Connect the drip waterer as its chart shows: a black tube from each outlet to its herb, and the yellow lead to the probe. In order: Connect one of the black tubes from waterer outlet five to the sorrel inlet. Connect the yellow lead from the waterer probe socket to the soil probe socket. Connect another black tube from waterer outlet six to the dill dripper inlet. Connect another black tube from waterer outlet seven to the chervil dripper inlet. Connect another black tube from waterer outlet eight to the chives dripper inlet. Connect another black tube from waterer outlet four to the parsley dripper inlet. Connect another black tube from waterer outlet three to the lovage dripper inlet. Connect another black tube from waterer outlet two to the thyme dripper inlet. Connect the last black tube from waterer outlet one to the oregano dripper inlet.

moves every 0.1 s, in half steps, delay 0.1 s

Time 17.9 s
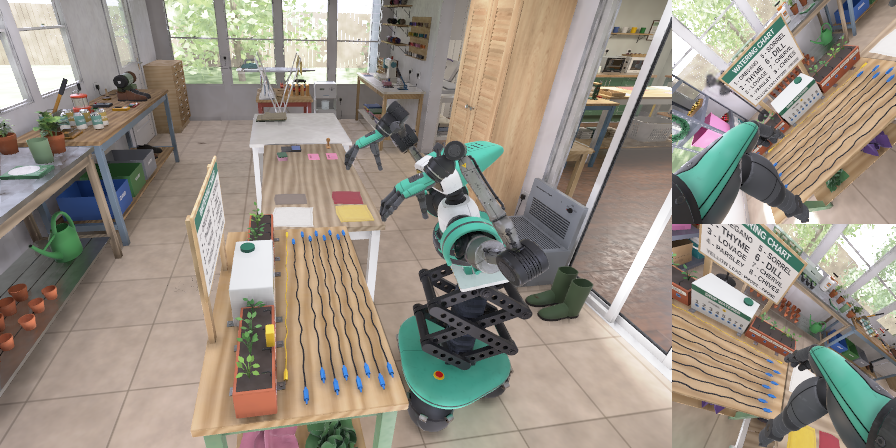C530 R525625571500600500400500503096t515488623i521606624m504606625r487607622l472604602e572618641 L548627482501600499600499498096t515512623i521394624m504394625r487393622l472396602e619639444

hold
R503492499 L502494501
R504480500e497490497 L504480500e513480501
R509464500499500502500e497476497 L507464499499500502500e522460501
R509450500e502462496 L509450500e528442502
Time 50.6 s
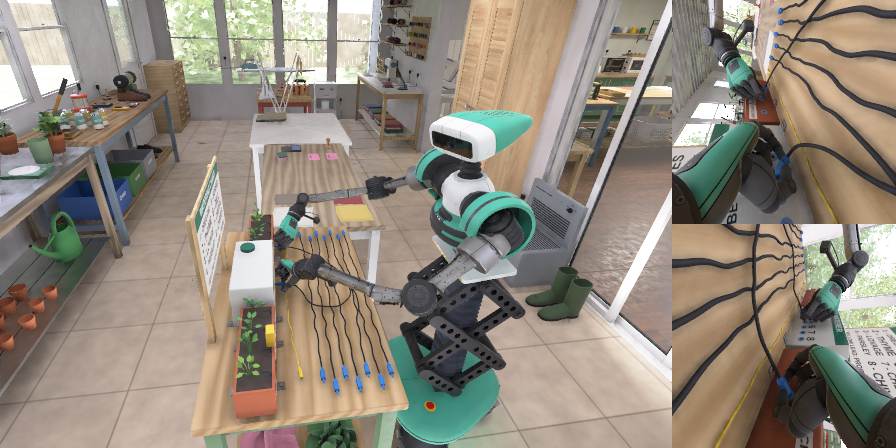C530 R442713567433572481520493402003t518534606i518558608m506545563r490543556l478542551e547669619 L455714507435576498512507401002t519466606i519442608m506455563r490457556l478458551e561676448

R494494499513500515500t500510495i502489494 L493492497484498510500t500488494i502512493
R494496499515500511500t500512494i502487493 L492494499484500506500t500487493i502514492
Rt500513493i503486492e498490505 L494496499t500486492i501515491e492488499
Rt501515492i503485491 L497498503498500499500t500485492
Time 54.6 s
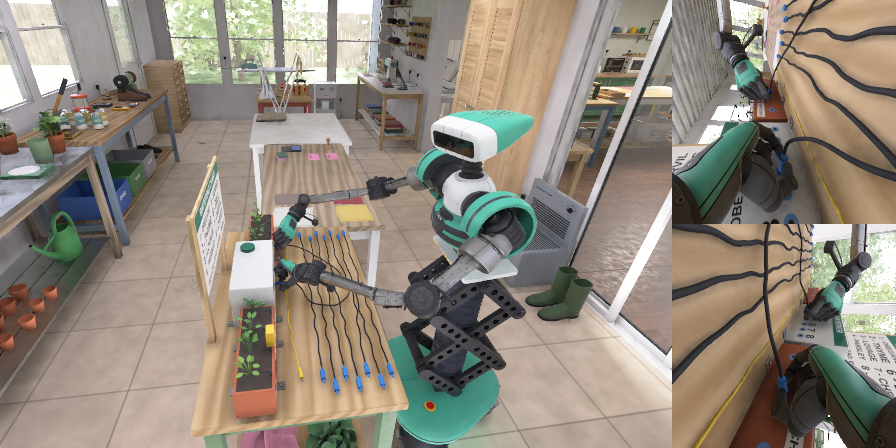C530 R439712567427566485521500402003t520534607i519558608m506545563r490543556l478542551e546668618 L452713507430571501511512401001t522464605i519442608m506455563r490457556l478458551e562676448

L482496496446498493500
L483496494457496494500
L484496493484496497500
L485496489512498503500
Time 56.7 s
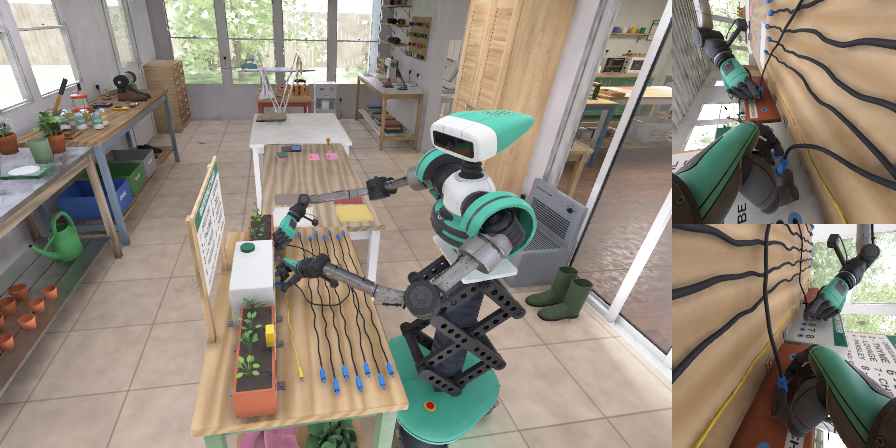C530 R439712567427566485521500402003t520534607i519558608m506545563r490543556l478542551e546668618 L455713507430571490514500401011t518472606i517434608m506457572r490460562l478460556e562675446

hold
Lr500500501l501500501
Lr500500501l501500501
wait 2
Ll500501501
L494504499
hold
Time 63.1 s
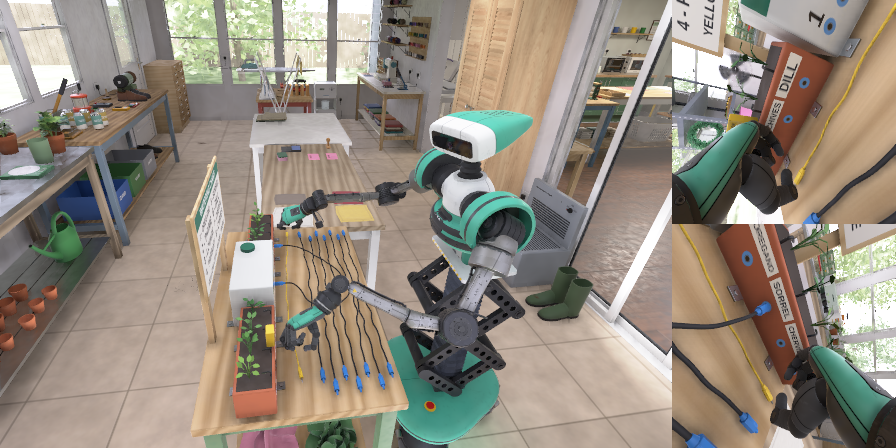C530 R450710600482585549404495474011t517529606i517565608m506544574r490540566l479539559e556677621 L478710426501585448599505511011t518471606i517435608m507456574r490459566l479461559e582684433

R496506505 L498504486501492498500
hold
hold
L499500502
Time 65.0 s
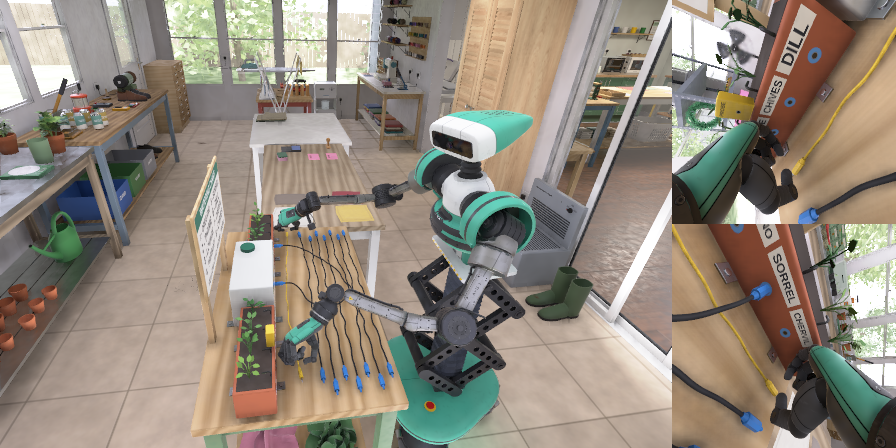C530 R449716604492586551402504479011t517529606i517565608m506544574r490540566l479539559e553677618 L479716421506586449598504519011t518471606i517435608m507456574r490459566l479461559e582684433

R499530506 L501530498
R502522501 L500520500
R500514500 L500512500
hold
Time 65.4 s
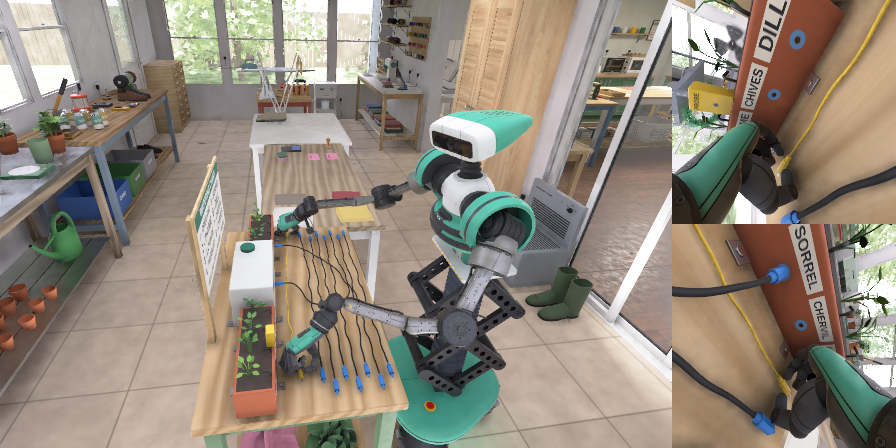C530 R448721606494585552402506479011t517529606i517565608m506544574r490540566l479539559e553677617 L479721421506586449598505520010t517471606i517435608m507456574r490459566l479461559e583685434

R501508498
hold
hold
hold
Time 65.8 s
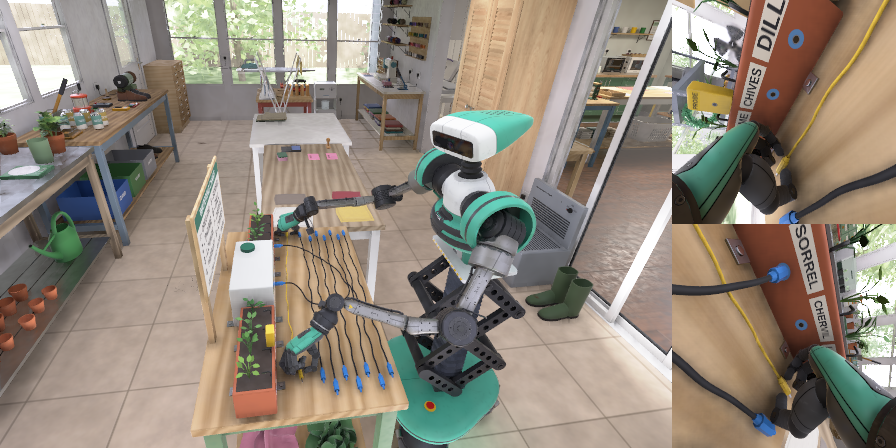C530 R448721606494585552402505479011t517529606i518565607m506544574r490540566l479539559e553677617 L479721421506586449598505520010t517471606i517435608m507456574r490459566l479461559e583685434

R502506495499500502500t500503500i500498500 Lt501498501i501503500
R503504493498500505500t500505500i501495500 L500500500t501496501i501505500
R502504495499500508500 Li501505500
R501502498499500506500t500503500i500496501 Lt500496500i500505500
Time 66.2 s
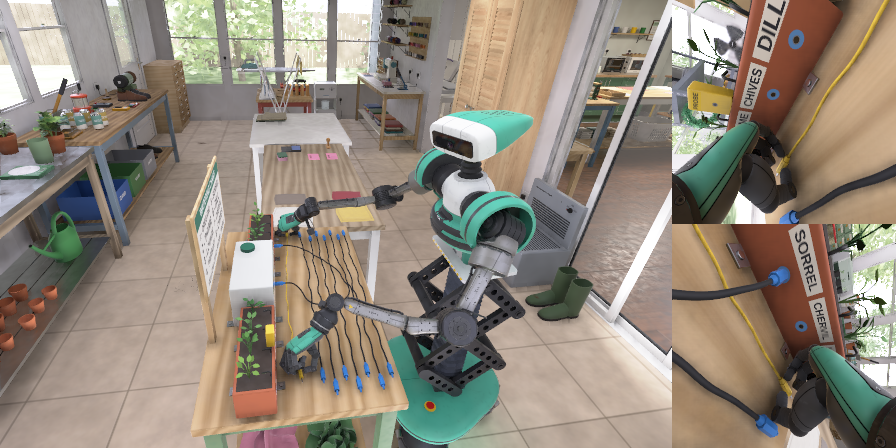C530 R448721605490586551402501479005t517533606i518561607m506544574r490540566l479539559e554678617 L479721421506586449598504520005t517468606i518439608m507456574r490459566l479461559e583685434

Ri500496501 Li500505500
Rt500501500i500496501 Li500505500
R502504501500500500500t500502500i501495500 Lt501498500i501505500
Rt500503500i501495500 Lt501499499i501503499r500500499
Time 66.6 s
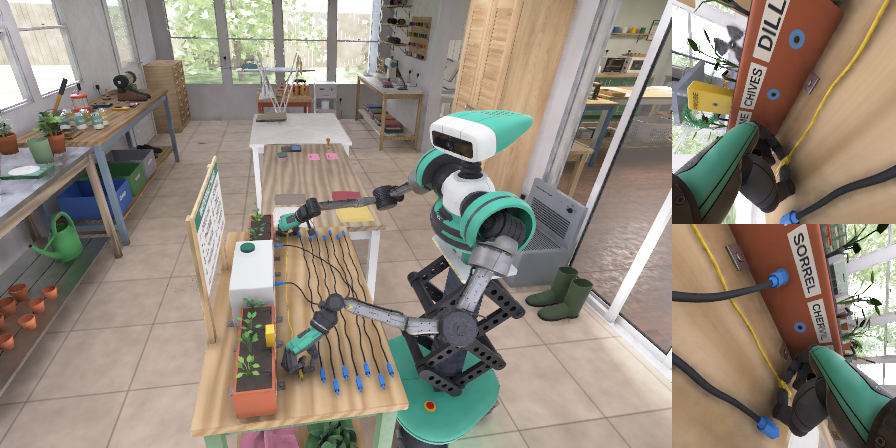C530 R448721605489586550402500479001t517534607i518558608m506544574r490540566l479539559e555678618 L479721421506586449598505520001t517466607i518444608m507456574r490459566l479461559e583685434

R502500501t500501499i500498499 L500500500t501493495i501507495m500500498r500500497l500500498
R502496501t501507496i501493496m500500498r500501498l500500498 L502494501t501487492i502512491m500500497
R506480501t502513492i503488492m500500497r500500497 L504476502i502511493m500500497r500500497l501500497
R511460500t502510494i502490494m500500497r500500497l500500497 L510458502t501493496i501507496m500500497r500500497
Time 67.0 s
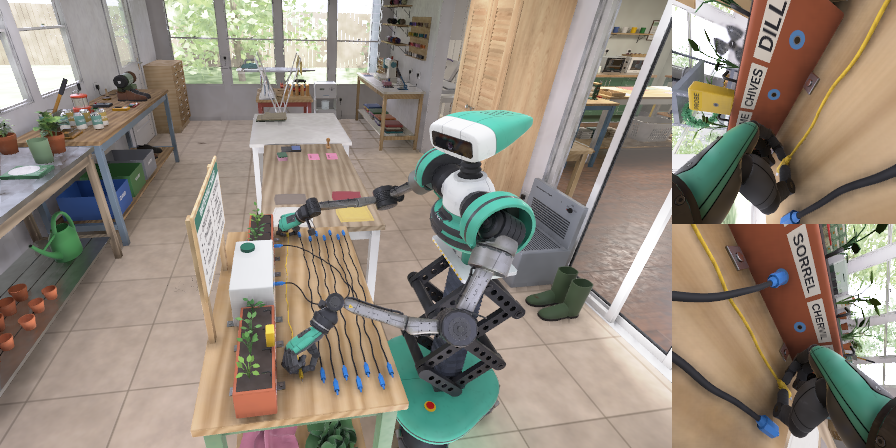C530 R449720605489586550402500479000t517535606i518556608m506544572r490540564l479539558e555678618 L479720421507586449598504520000t517465605i522444608m507456571r490459563l479460557e583685434

R525446503501500498500t501506497i501494497m500500497r500500497 L522446505499500497500t501496498i497505497m500500497r500500497l501500498
R541442506504500495500m500500497r500500497l501501498 L540442509499500493500i497505497m500500497r500500497l500500498
R568442509508500488500t500507496i501494496m500500497r500500497l501501498 L565442512499502484500t502495498i500506496m500500497r500500497l500500498
R591444513512500479500t501508495i502493495m500500497r500500497l500501498 L586444515497504472500t502493496i502508495m500500497l500500498
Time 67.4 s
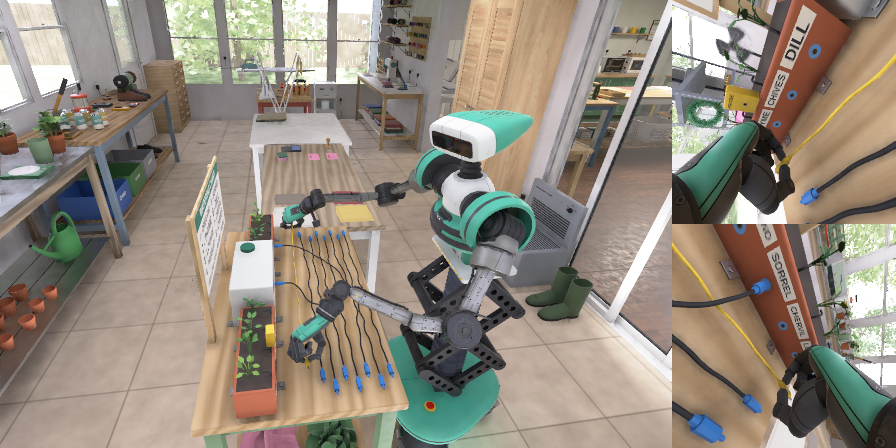C530 R457708606492585553402504479000t518535606i519556608m507544569r490540561l479540555e558676625 L487708422510585448598500519000t518465606i519444608m507456567r490460560l479460554e586684430

R605450515513500475500t501510494i502491494m500500497l500500498e529472553 L600448517497504468500t502492495i502509494m500500497r500499497l500499498
R613458516513502475500t501511494i502490494m500500497r500501497l500500498 L608456518498504466500t501490495i502510494m500500497l500499498e527486469
R619468519513502475500t501513493i502488493m500500497l500501498 L614466521496504465500t500488494i501511493m500499498
R619474519513502475500t501514492i502487492 L614474519495504467500t500487493i501513492r499499499l500499499
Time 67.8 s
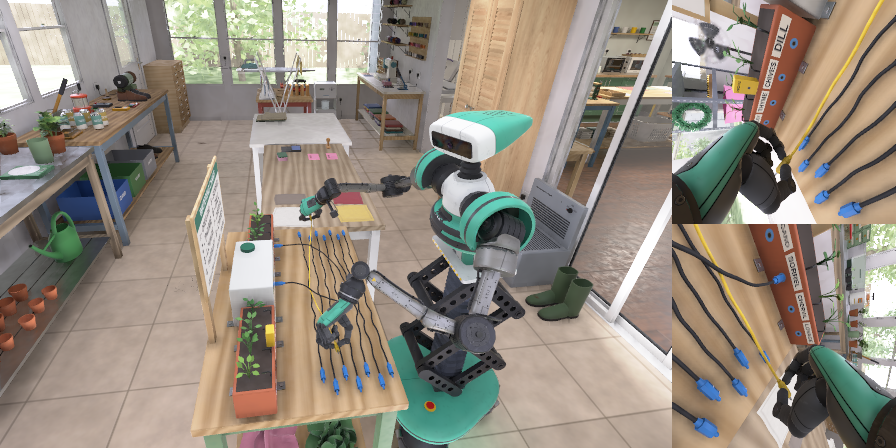C530 R480699609505580560404520480000t518535606i519556607m507544565r490541557l479541552e566670636 L509699426526579445596479516000t519465606i522444607m507456563r490459557l479459552e592682424

R611486517511502476500i503487492m500501498r499501499l500501499 L606486518498504471500m500499499
R598492516510502478500t501516491i503486492 L592492515499502473500t502486493i498514492r499499499e529468460
R596496515510502478500r499501499 L589494516497502472500r500499499e524412423
R607498516512502479500 L600496517497502472500e524374410
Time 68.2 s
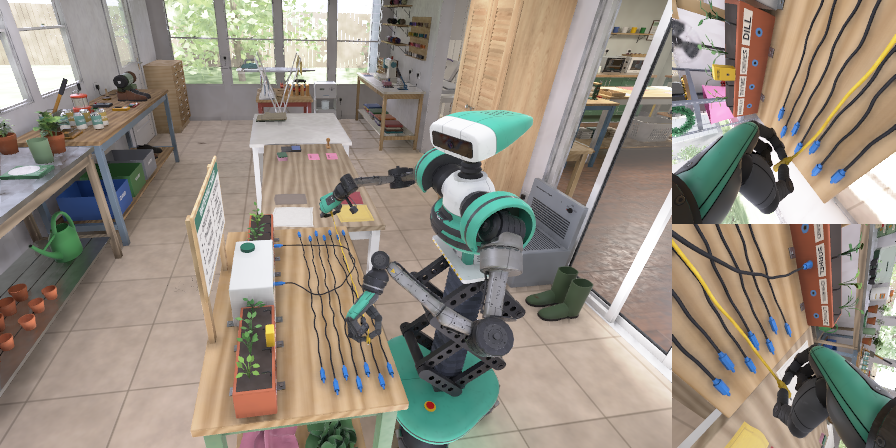C530 R501696612516574566408535482001t518535606i518556608m507545563r490542556l478542551e574663644 L530696430538572442591462513000t516464605i519444608m507455563r490458556l478459551e599674414

R602496503511498481500 L596498515498506475500e526378428
R567494464504484486500 L558498513502520481500e521420459
R518492422498468495500 L503496508506532492500
R475494392493458501500 L456500504510542502500t504487493
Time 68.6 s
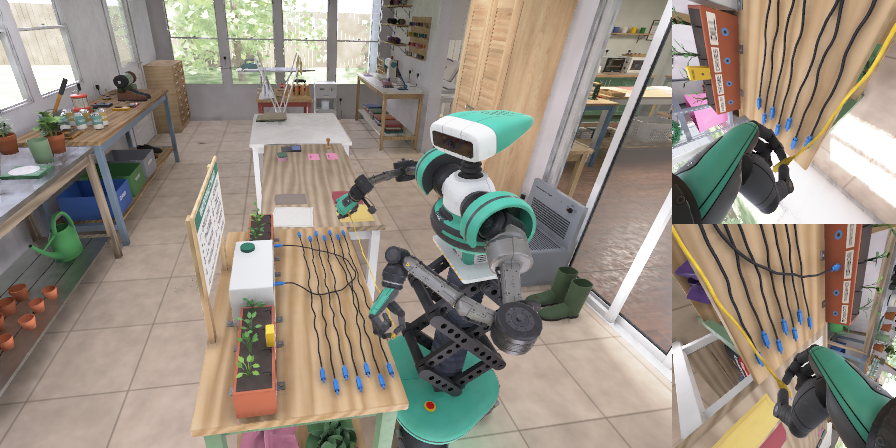C530 R515695605514570570414543474001t517535607i518556608m507545563r490542556l478542551e576660646 L542696433539567437587451501000t516464606i519445608m507455563r490457556l478459551e604656404

R449492376489452506500t502513493i503488493r500501499 L429498501511548509500
R442490371488450508500 L421498499511550514500t504486493i503515490
R444492371488450508500t502514492i503486492 L422496497513550515500
R443492373487450509500t502516490i503485490 L422498497513550515500t503486492
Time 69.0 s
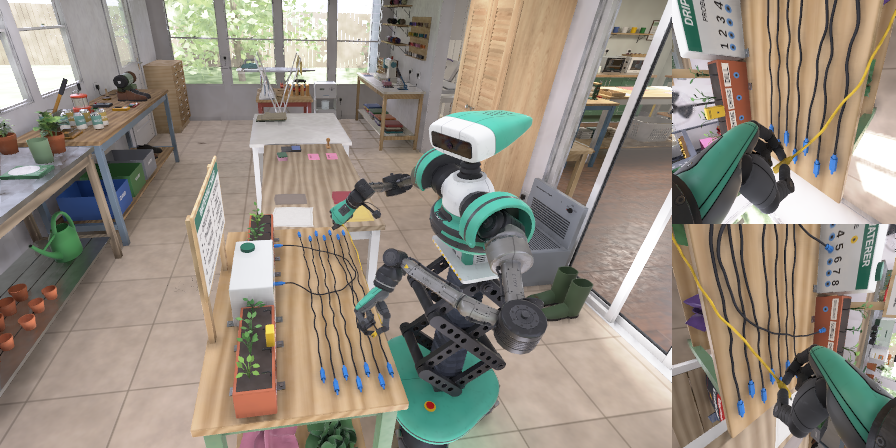C530 R503694579487575565427537443001t517535607i518556608m507545563r490543556l478542551e563673632 L526696433511574433585458468000t518465606i519445608m507455563r490457556l478459551e605653403

R441496374485448509500 L422500497513552515500
R441498374480446506500 L420500497518552515500
R440498376477444503500 L421500495521554512500
R440498376475444502500 L420500492523556513500
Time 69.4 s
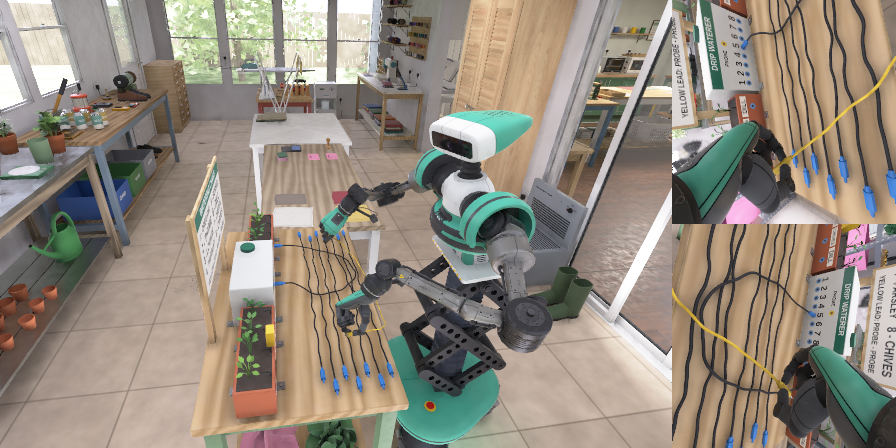C530 R490693552463581546452526416000t517535606i520556608m507545563r490543556l478542551e554677619 L509696433482581444569470434000t518465606i519445608m507455562r490457556l478459551e606652403

R439502378475442502500 L418500491525558513500
R439504378473442501500 L418502491525558512500
R437504381473442501500 L420504492525556512500
R438504386475444502500 L423506491524554511500
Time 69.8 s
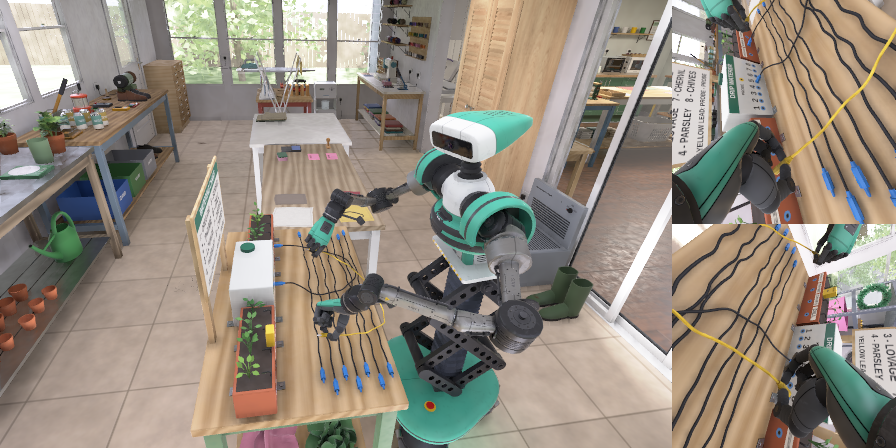C530 R477694526450586515490511401000t517535606i520556608m507545563r490543556l478542551e546677606 L491697432458586471539488409000t518465606i519445608m507455562r490457556l478459551e599657405

R439504402478452501500 L427506491520548509500
R444508430484468501500 L434506494514534508500
R448510461488484501500 L444510497506518505500
R453514483 L451512497
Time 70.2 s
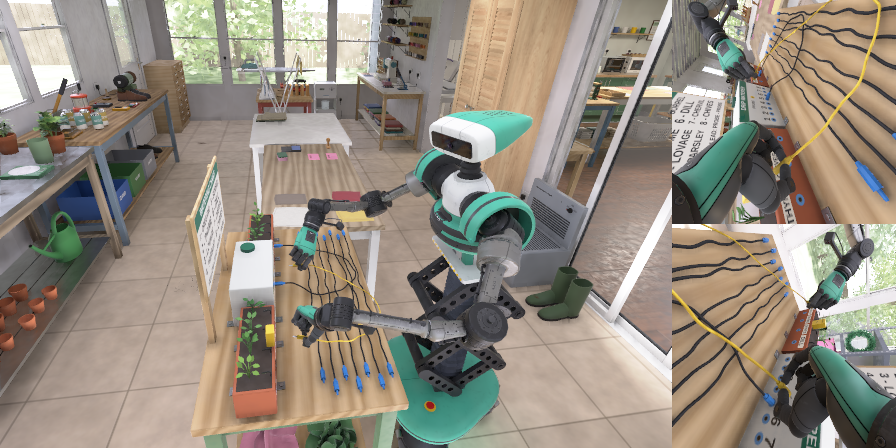C530 R465696509449586493515501401000t517535606i520556608m507545563r490543556l478542551e539674593 L477699431449586492515500401000t518465606i519445608m507455562r490457556l478459551e584663413

R461512493 L462510496
R477508498 L477506496
R491504500500500500500t503515492i502486491 Lt501486493i503513491
Rt503510495i501490494m500500499 Lt501491496i502509494r500499499
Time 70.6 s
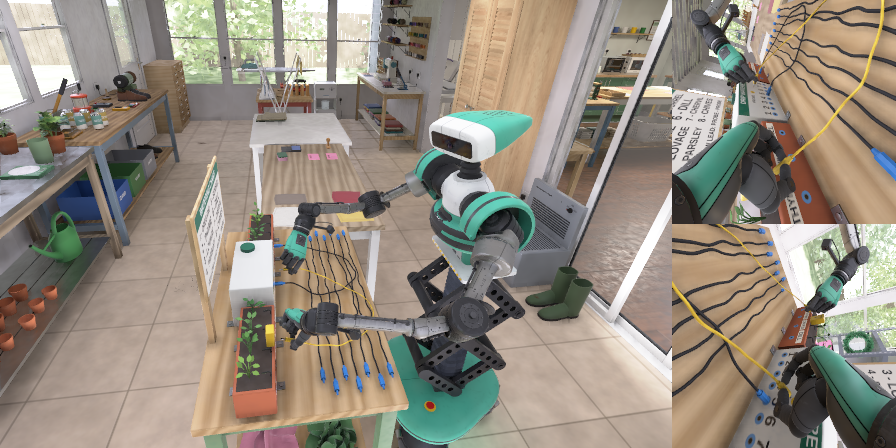C530 R460698508449586492515500401000t517535607i519556608m507545563r490543556l478542551e538672589 L471701431449586492515500401000t518465606i519445608m507455562r490457556l478459551e578663417

Rt502507496i500493496 Lt500494497i501507495
Ri501493496
Rt501508496 L500500500
hold
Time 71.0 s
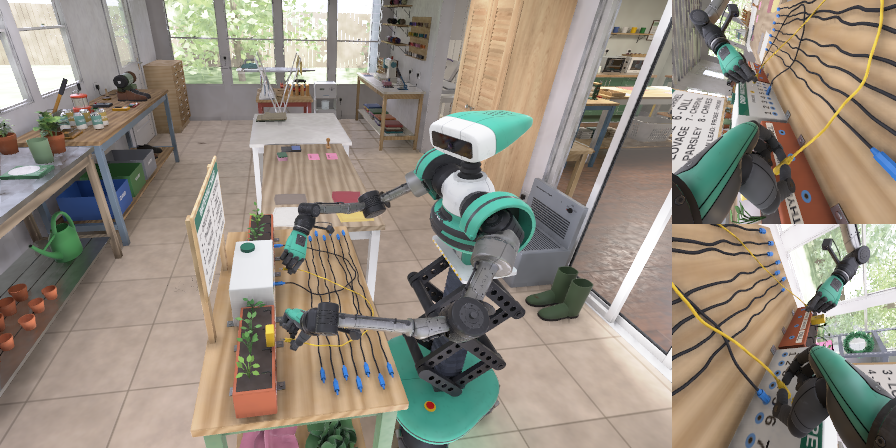C530 R460698508449586492516500401001t518535607i519556608m507545562r490543556l478542551e538672589 L471701431449586492515499401000t518465606i519445608m507455562r490457555l478459551e579663417

hold
hold
hold
hold
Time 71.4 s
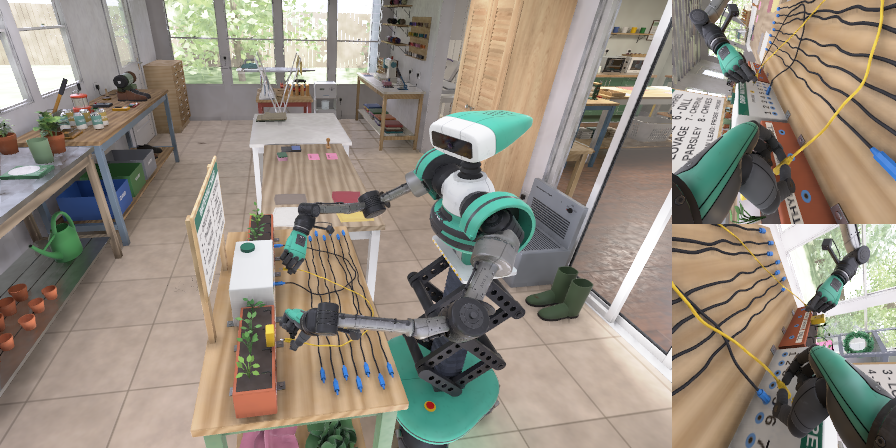C530 R460698508449586492515500401001t518535607i519556608m507545562r490543556l478542551e538672589 L471701431449586492515499401000t518465606i519445608m507455562r490457555l478459551e579663417

hold
hold
R499498497501500498500 L499494502502502495500
R496498494500498496500 L499488502504502486500
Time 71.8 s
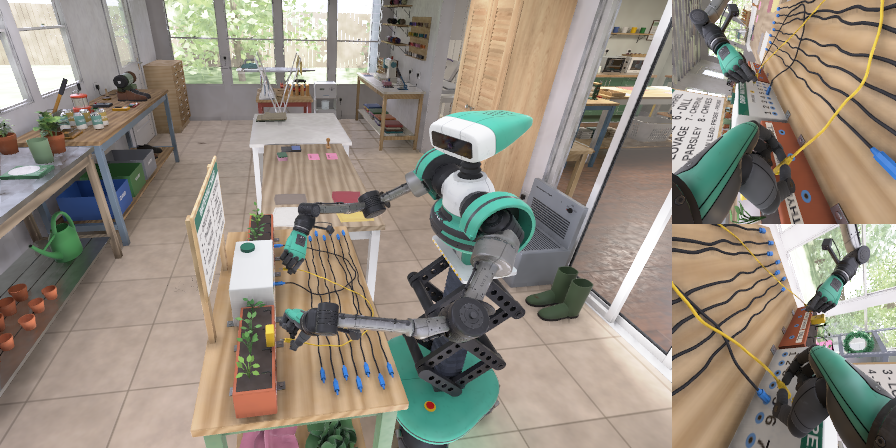C530 R459698508450586492515500401001t518535607i519556608m507545562r490543556l478542551e538672589 L472701431450586492515500401000t518465606i519445608m507455562r490457555l478459551e578663417

R497498492500498496500 L497486503504502482500
R497498492500498496500 L496486505501502483500
R498498495502498496500 L495488502502502486500
R495498496502498496500 L495490502500502489500
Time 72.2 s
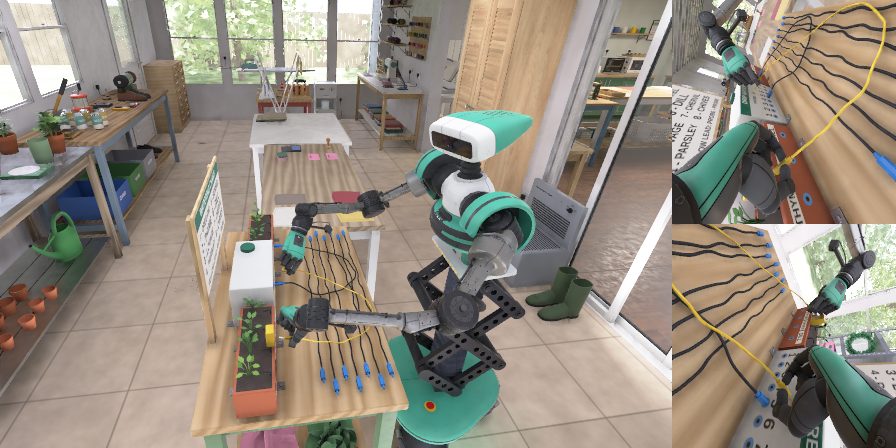C530 R459698507453588492517500401001t518535607i519556608m507545562r490543556l478542551e536671586 L471698431460592495513500401000t518465606i519445608m507455562r490457555l478459551e571659420

R493498497
R490498498 L496496500
R492498499 L496500498
L496498500
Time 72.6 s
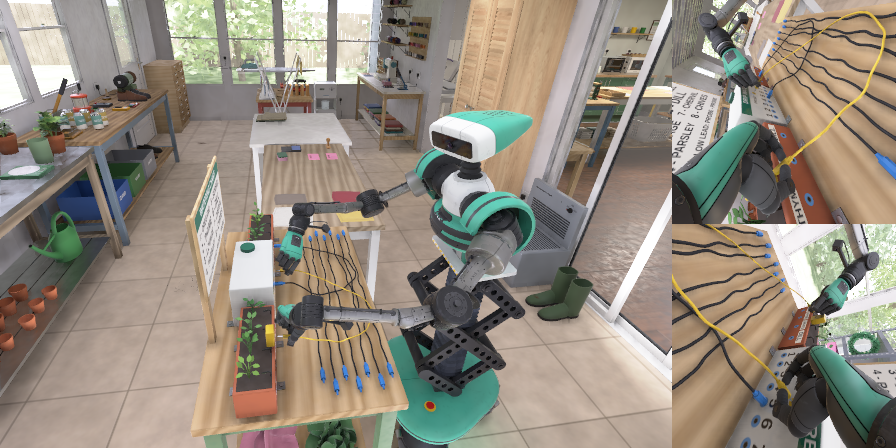C530 R457698506454588492517500402001t518535607i519556608m507545562r490543556l478542551e535669584 L470698431463593495513500401000t518465606i519445608m507455562r490457555l478459551e569658422

hold
hold
hold
R498500499 L498500499
R494500499 L496500500
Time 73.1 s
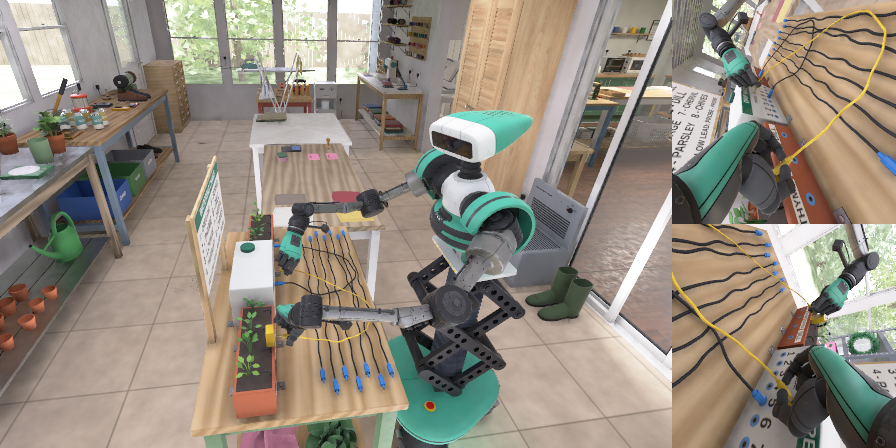C530 R457698506454588492517500402001t518535607i519556608m507545562r490543556l478542551e535669584 L470698431462593495513499401000t518465606i519445608m507455562r490457555l478459551e568658422

L496500500
L497500501
R498500499 L498500499
L496500498
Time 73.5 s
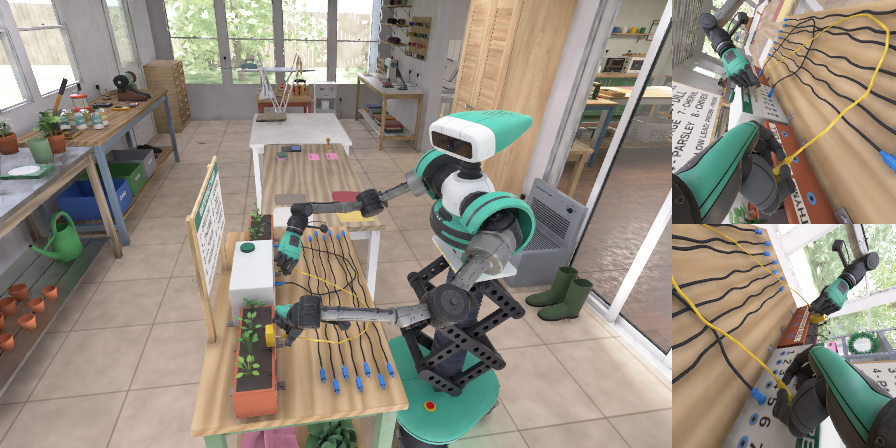C530 R456698506454588492517500402001t518535607i519556608m507545562r490543556l478542551e535669583 L469698431462593495513500401000t518465606i519445608m507455562r490457555l478459551e567657423

R496500498 L496500500
R496500498 L496500500
R496498500 L496496500
R496498500 L498492499
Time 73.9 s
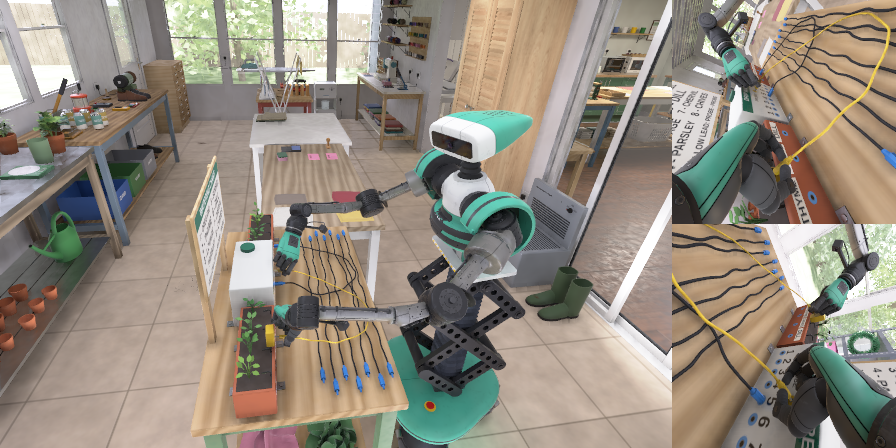C530 R455698506454588492517500402001t518535607i519556608m507545562r490543556l478542551e535668583 L468698431463593495513499401000t518465606i519445608m507455562r490457555l478459551e566657424

R496498500 L498490499
R495500502 L496490498
Rt500509495m500500501
Rt500510494i502491494 L497496501t500492496i502509495
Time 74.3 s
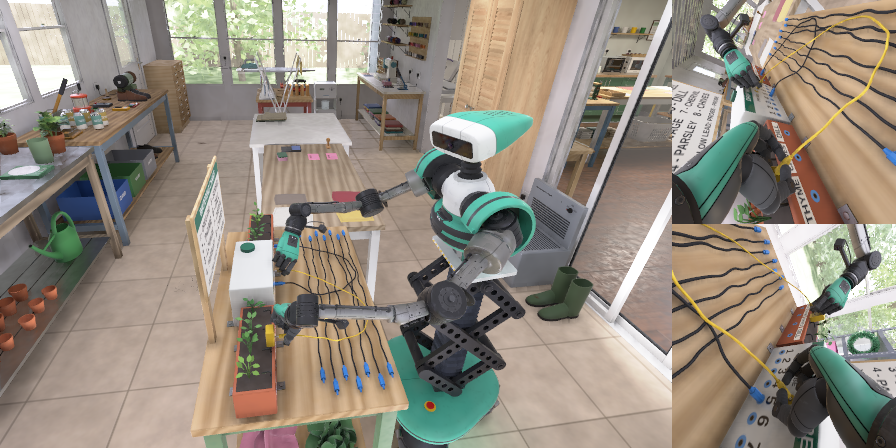C530 R455698506454588492518500402001t519535607i519556608m507545562r490543556l478542551e534668582 L468696431463593495513499401001t518466606i519445608m507455562r490457555l478459551e566656424

Rt500512494i502490494 Lt500490495i502510494
Rt500513493i502488493 Lt500488494i502511493
Rt500515492i503487492 Lt500487493i503513491
Rt500516490i502486490 Lt500485492i502514490
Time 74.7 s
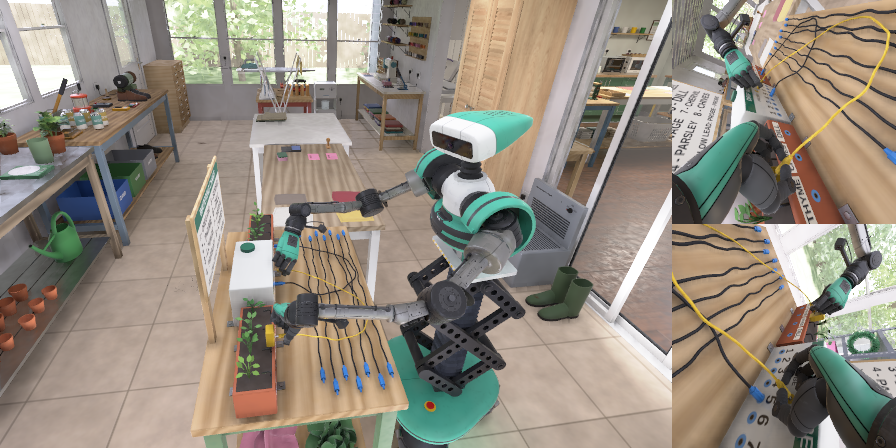C530 R454698506453588492517500402000t519535607i521555608m507545563r490543556l478542551e534668582 L467696430463593495513499401000t519466606i521445608m507455562r490457555l478459551e566656424

Rt500515491i500487491 L500496500
R496498500t502516490i503486490 L498496499
L496496498
R494500499 L494498499
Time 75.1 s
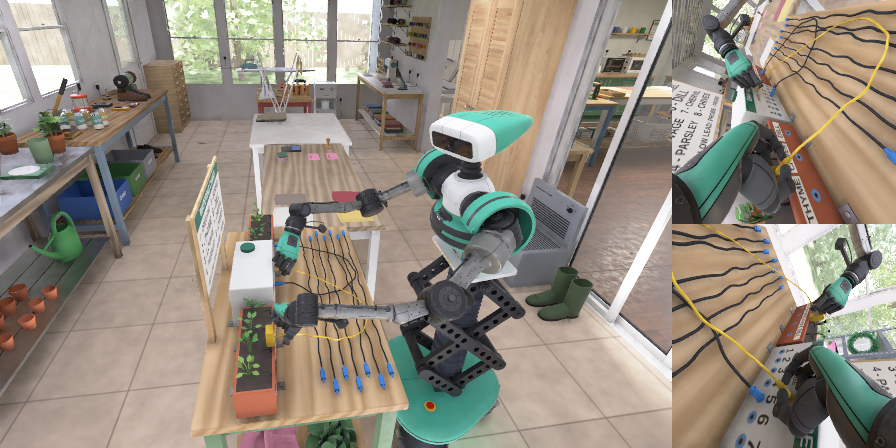C530 R454698506453588492518500402001t518535607i519556608m507545563r490543556l478542551e534667582 L467696430463593495513499401000t518466607i520445608m507455562r490457555l478459551e565656424

R494500499i503486491
R493500501 L494498499
R491500500 L494498499
L492498499
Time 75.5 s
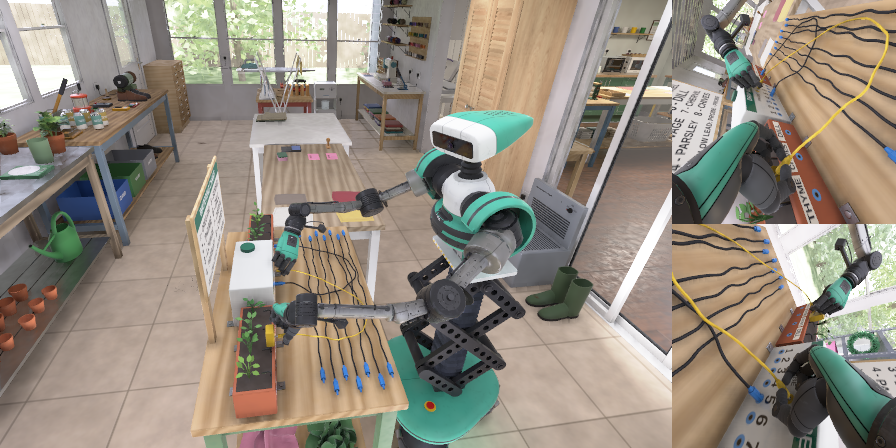C530 R454698505453588492518500402001t519534607i519556608m507545563r490543556l478542551e534667582 L467696430463593495513499401000t519465607i520446607m507455562r490457555l478459551e565655424

R491502500
hold
hold
L496500500
hold
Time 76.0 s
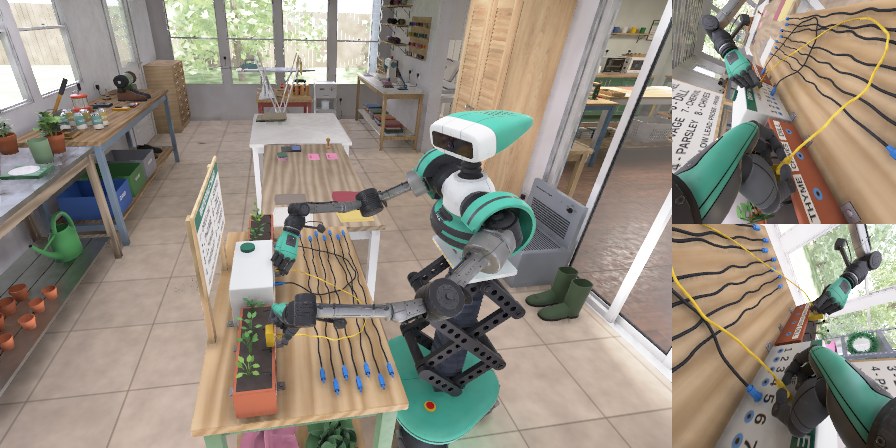C530 R453698505453588492518500402001t519534607i519555608m507545563r490543556l478542551e534667581 L466696430463593495513499401000t519465607i520445607m507455562r490457555l478459551e564655425

hold
Rt500516490 Li502513491
R497500501t500508496i501493497 L498498499t500493496i501507496
R500498500t500499500i500499500 L500498500t500501500i500501500
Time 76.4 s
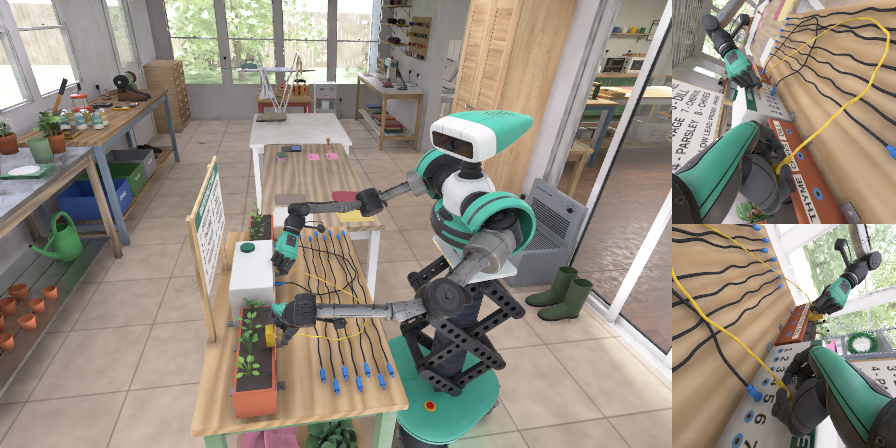C530 R453698505453588492518500402001t519534607i519555608m507545563r490543556l478542551e534667581 L466696430463593495513499401000t519466607i519445607m507455562r490457555l478459551e564655425

Ri500501500 Li500499500
R502500501500500500500t500498500i500502500 Lt500502500i500498500
R506500501498500504500t500497500i500503500 L504500500499500506500t500502500i500497500
R512500503498502510500t500496500i499504500 L511500500498500514500t500504500i500497500
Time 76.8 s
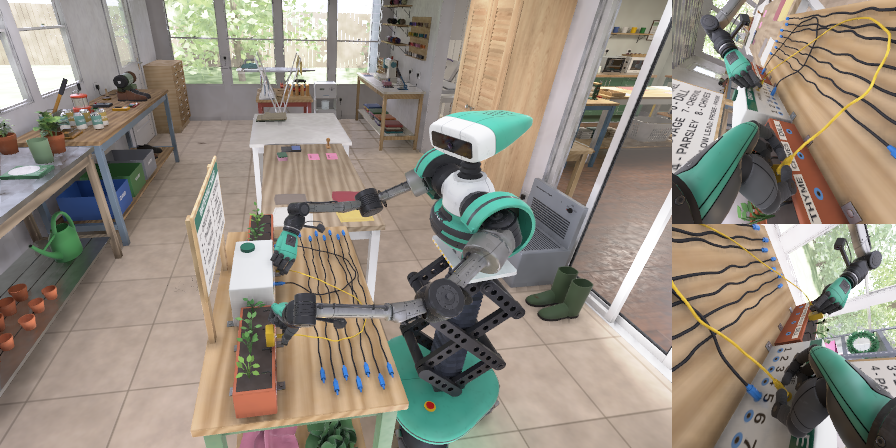C530 R453697505453588492517500402003t519533607i519557608m507545563r490543556l478542551e534667582 L466696430462592495513499401003t519468607i520444608m507455562r490457555l478459551e565656424

R522500505497502521500t499497500i499506500m500499505r500499502l500500502 L524498500496498529500t499504500i499494500m500501505r500501502l501502502
R532498506495502531500t499499500m500498507r500498506l501498505 L534494502494496541500t499501500m500502507r500502506l500502505
R536498508493502534500m500498507r500499504l500499503 L539492502494498548500t499499500i498497500m500502507r500502504l501502505
R532496506495502531500t499501500m500500506r500499507l501498505 L533490504495498544500i499499500m500500506r500501506l500501503
